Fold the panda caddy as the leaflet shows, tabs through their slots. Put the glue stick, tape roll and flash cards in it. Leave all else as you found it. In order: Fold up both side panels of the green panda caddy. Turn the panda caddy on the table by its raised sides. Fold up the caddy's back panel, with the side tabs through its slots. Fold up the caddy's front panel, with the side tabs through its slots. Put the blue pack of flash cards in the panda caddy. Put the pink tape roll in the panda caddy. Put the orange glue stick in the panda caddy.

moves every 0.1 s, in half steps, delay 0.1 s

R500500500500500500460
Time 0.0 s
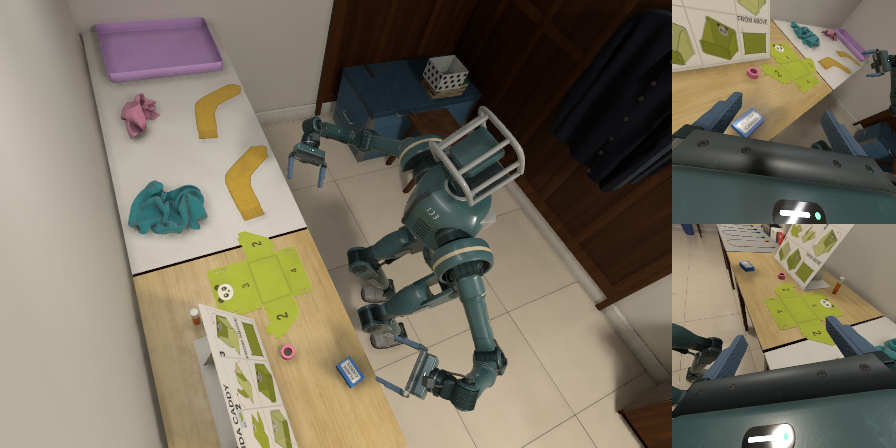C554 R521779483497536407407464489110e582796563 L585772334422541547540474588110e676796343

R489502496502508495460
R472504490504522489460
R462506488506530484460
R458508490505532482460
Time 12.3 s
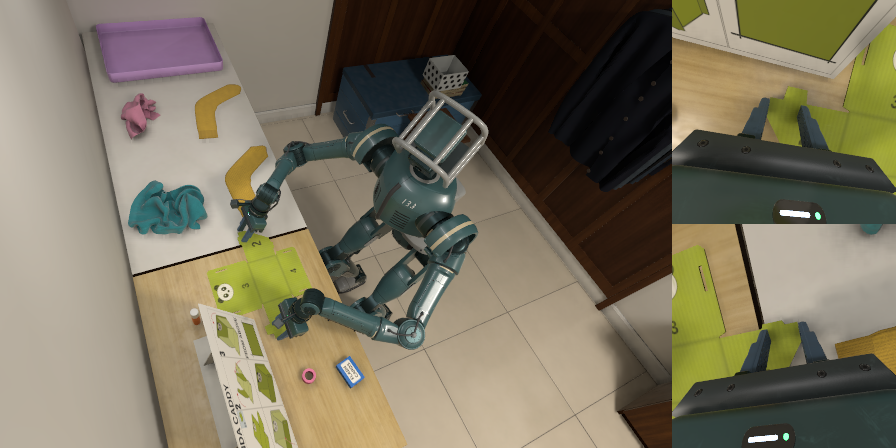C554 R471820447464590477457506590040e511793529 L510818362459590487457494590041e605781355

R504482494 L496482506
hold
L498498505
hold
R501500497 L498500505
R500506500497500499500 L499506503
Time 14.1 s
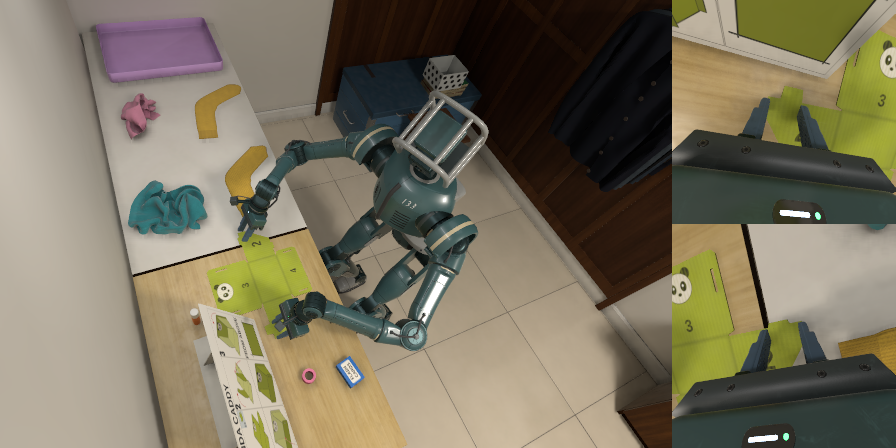C554 R472816446469589467458518589040e511792531 L510813363455589496458482589040e607781354

R508446483491500495500 L490446517511500504500
R512450473489500496500 L487452525510500507500
R514456468486500497500 L485458531510500509500
R520464461487500499500 L480464539508498509500
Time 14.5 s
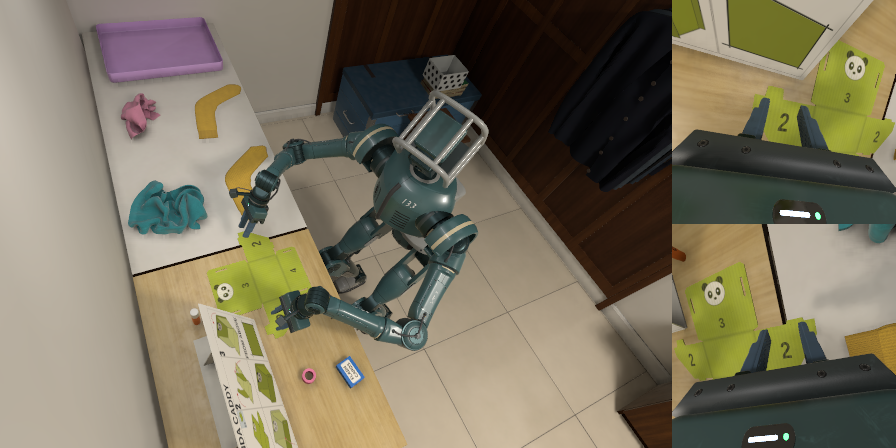C554 R474805441471587460459527587040e510790528 L507803368450587503459473587040e605778354

R524472455489502500476 L477470547506498508476
R523482453489502500500 L474480551
R520490456489502500500 L475486552496500502500
R515502465497502503500 L479498546484498498500
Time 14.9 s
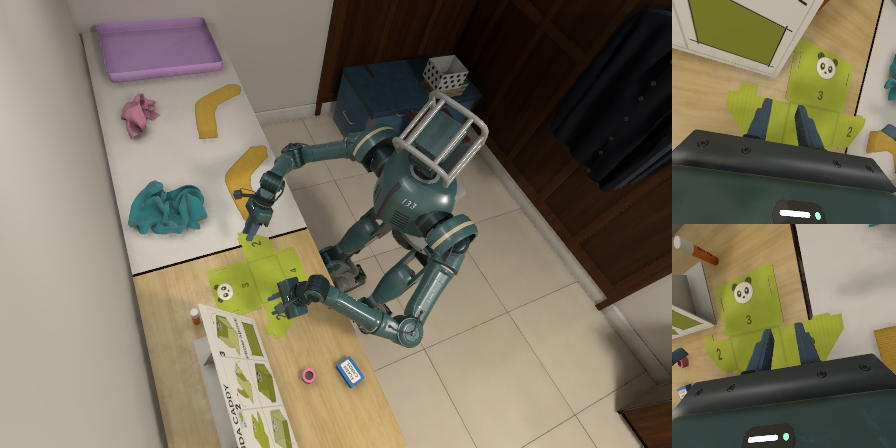C554 R478801432470584454460533585021e509791521 L503798377447585505459470586024e599777357

R514510472503502507500 L483510540476498495500
R510518478508500509500 L487520530473500492500
R507522486510500509500 L491522519473500492500
R503520492516500511500 L494520511474500492500
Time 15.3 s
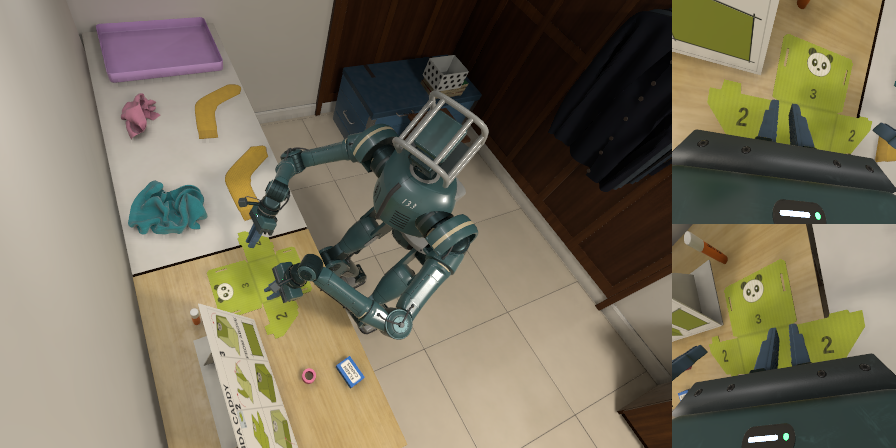C554 R481803427466583457459528587016e509792516 L499801385450586490458486589016e592775362

R502514495517500510500 L498516505478500490500
R501508497511500506500 L501508502486500493500
L500504500
hold
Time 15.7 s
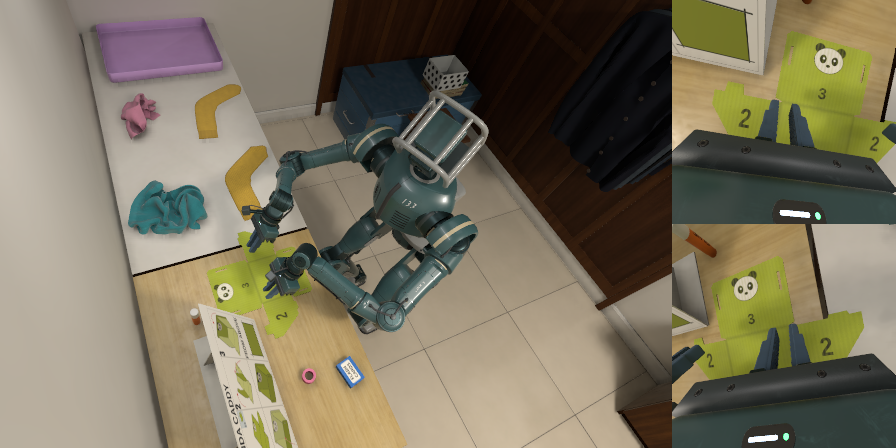C554 R481806426461585464458518589016e509791513 L499803386455586478457500590016e588774364

R500500500500500500484 L500500500500500500484
hold
hold
hold
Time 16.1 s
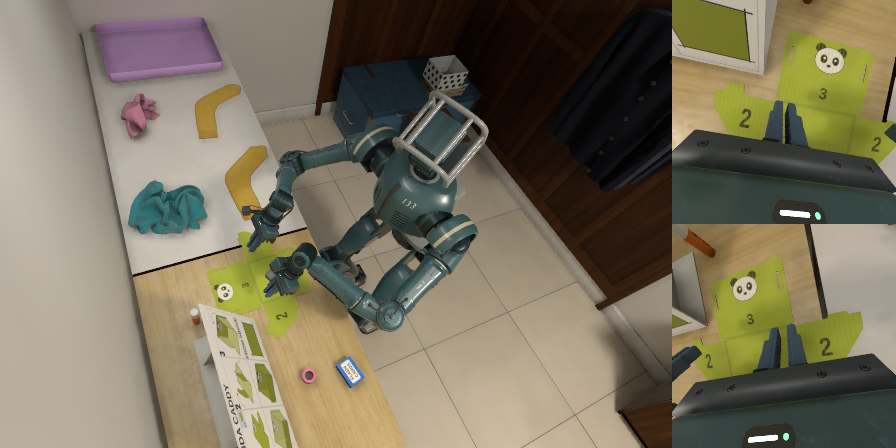C554 R481806426461585464458518589002e509791513 L499803386455586478457501590000e588774364

hold
hold
R491500524504500500540 L513500475504500498540
R480502548508500499500 L528502449507500497500
